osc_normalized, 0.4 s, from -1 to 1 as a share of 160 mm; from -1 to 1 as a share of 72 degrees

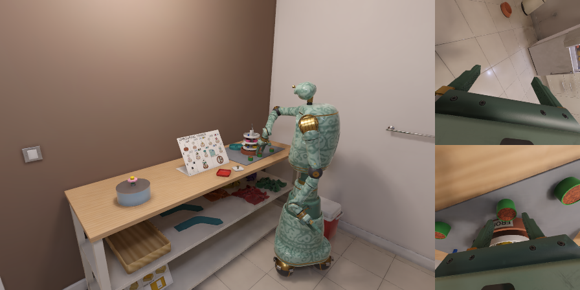R 408 -225 921, 28 -19 -94, 54 84 0, 60. L -77 326 588, -75 26 -60, -18 80 57, 110. Base. Camera 128 1799 1621, 31 -90 -30, -95 -32 0

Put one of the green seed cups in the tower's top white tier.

[-0.009, 0.005, -0.140, 0.000, 0.000, 0.000, -0.09, 0.000, 0.000, 0.000, 0.000, 0.000, 0.000, -1.00, 0.000, 0.000, 0.000]
